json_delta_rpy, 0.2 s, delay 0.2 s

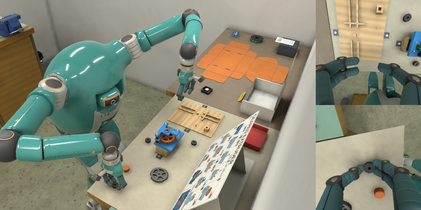R 429 -275 868, -1 0 -100, -100 2 1, 17, tips 0 -17 145, 12 17 147, -12 18 147. L 415 217 986, 0 0 -100, 11 -99 0, 36, tips 0 27 129, 12 -25 131, -12 -26 130. Base. Camera 937 -683 1783, -46 62 -64, 80 61 1

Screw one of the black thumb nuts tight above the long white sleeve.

{"right": {"position": {"x": 0.3, "y": 0.9, "z": 7.5}, "grip": 0.02}, "left": {"grip": 0.29}}
